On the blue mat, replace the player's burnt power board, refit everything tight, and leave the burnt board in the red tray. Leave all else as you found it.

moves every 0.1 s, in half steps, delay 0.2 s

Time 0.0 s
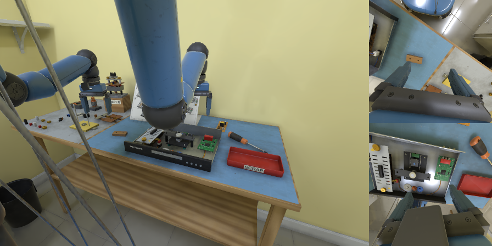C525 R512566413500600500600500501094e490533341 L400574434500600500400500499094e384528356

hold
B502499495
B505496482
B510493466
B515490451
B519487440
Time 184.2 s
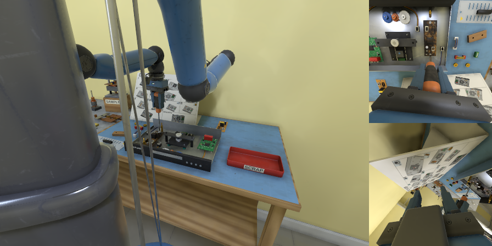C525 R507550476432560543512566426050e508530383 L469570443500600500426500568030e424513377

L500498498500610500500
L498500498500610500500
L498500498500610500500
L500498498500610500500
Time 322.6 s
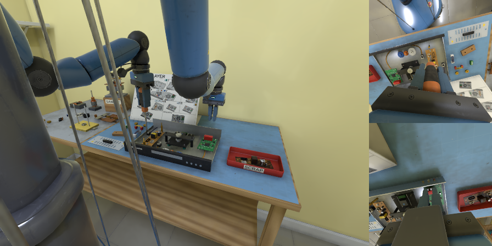C525 R535583436500600500593500464011e505521361 L460557416500600501425499566029e409519356

L508496526500416500500
L508496526500416498500
L509498525500416498500
L511500525500416500500
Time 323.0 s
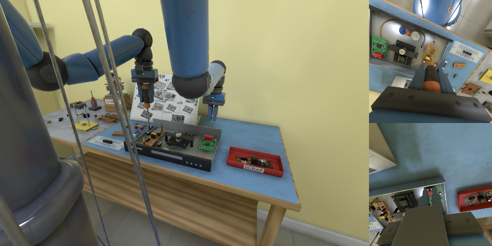C525 R535583436500600500593500464011e505521361 L462556422500600500400500501029e413516362

L511502525500418500500
L508502526500418498500
L508502526500416500500
L508502526500416500500
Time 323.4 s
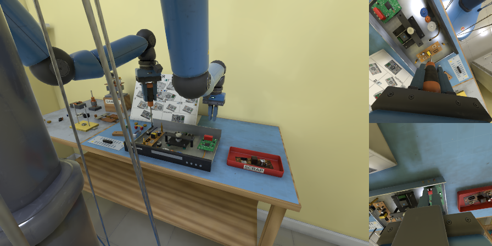C525 R535583436500600500593500464011e505521361 L464556427500600500414500449029e415514365

L509502525502416500500
L509502525502416500500
L509502525500418498500
L509504525500418498500
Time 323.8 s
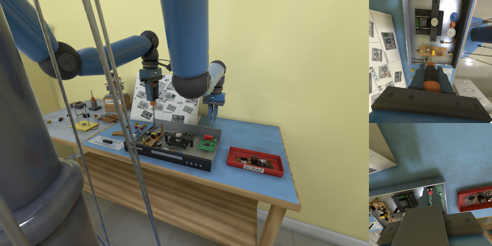C525 R535583436500600500593500464011e505521361 L466557434499600500470500405029e418510371

L509504525500416500500
L510504527500416500500
L509504525500420500500
L508502520500434500500
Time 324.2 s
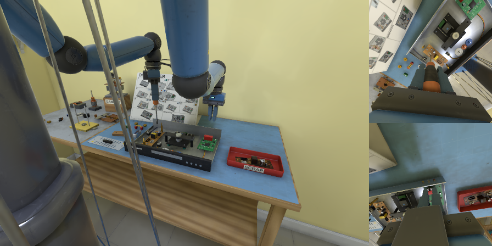C525 R535583436500600500593500464011e505521361 L468558439500600499532500405029e421507376

L505502515502450500500
L503500507502472500500
hold
hold
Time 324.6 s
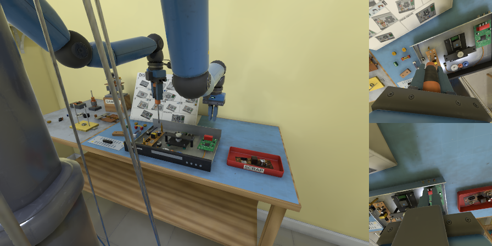C525 R535583436500600500593500464011e505521361 L469559443500600500564500423029e422504378

hold
L500500500
hold
hold
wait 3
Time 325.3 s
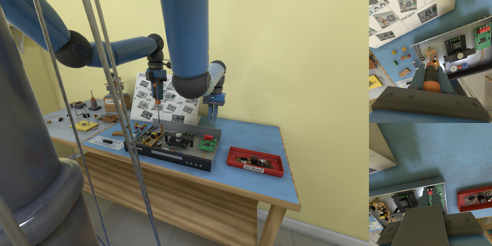C525 R535583436500600500593500464011e505521361 L469559443500600500565500424029e422504378

hold
L500510500
L500524498
L500534498
L500536500
L500530500
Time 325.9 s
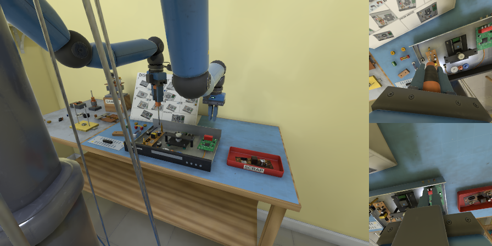C525 R535583436500600500593500464011e505521361 L469563443500600500565500424029e422504378

L500524500
L500518500
L500512500
L500510500
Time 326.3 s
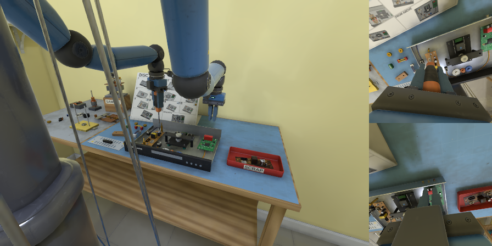C525 R535583436500600500593500464011e505521361 L469569443500600500565500424029e422504378

L500508500500508500500
L498508498500546500500
L498508498500586500500
L498508500500606500500
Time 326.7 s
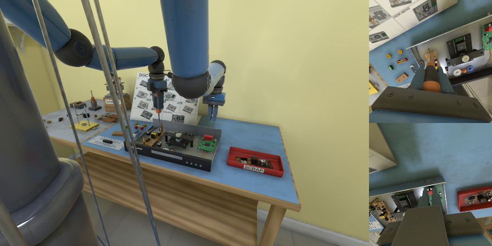C525 R535583436500600500593500464011e505521361 L469571443499600500559500420029e423503379

L498508500498612500500
L498508500498612500500
L498508498500610500500
L498508498500610500500
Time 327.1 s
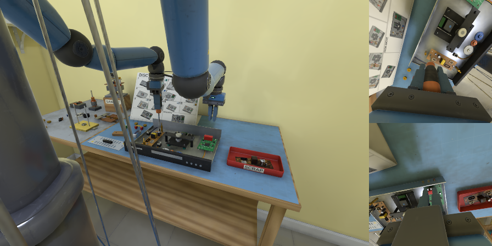C525 R535583436500600500593500464011e505521361 L469571443500600500485500401029e423504379

L498508500500612500500
L498508500500610500500
L498508500500610500500
L498508500500612500500
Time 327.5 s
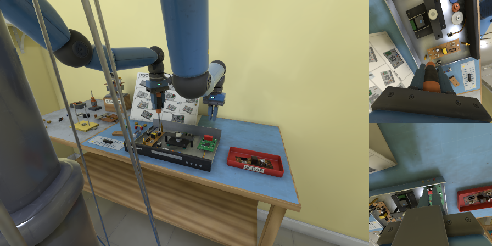C525 R535583436500600500593500464011e505521361 L469571443500600500417500444029e423504379

L498508500500612500500
L498508500500610500500
L498508500502610500500
L500508500502610500500
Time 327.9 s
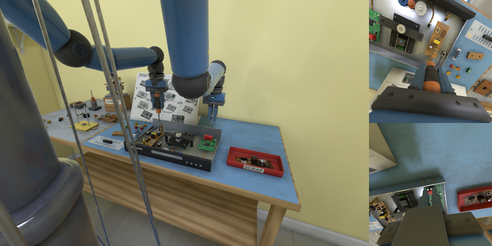C525 R535583436500600500593500464011e505521361 L469571443500600500406500533029e422504379

L500508500502612500500
L500508500500612500500
L500508500500610500500
L500508500502610500500
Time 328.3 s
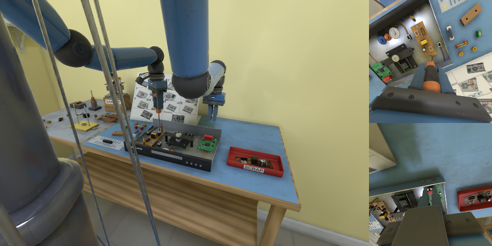C525 R535583436500600500593500464011e505521361 L469571443500600500452500588029e422504379

L498508500502612500500
L498508500500612498500
L498508500500612498500
L500508500502610500500
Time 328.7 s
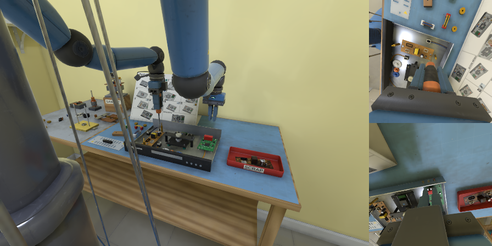C525 R535583436500600500593500464011e505521361 L469571443500600499542500591029e423504379

L500508498502610500500
L500508500500612500500
L500508500500612498500
L498508498500610498500
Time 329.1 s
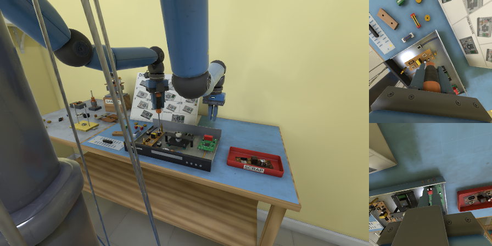C525 R535583436500600500593500464011e505521361 L469571443500600499595501530029e423503379

L498508498500602498500
L500508498500566500500
hold
hold
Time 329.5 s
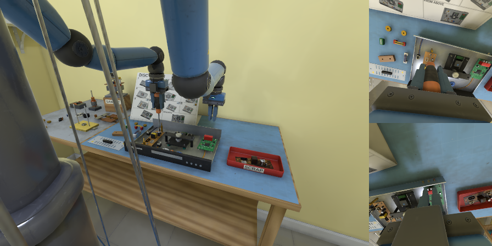C525 R535583436500600500593500464011e505521361 L469571443500600500594500466029e423504379

hold
L498500500
L498494500500494498500
L500492500500454498500
L500494498500412500500
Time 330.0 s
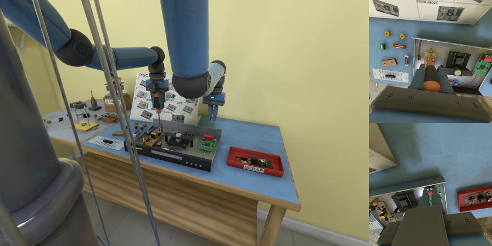C525 R535583436500600500593500464011e505521361 L469571443500600500593500462029e422504378

L500496498500394500500
L500498500500392500500
L500500500500392500500
L500500500500390500500
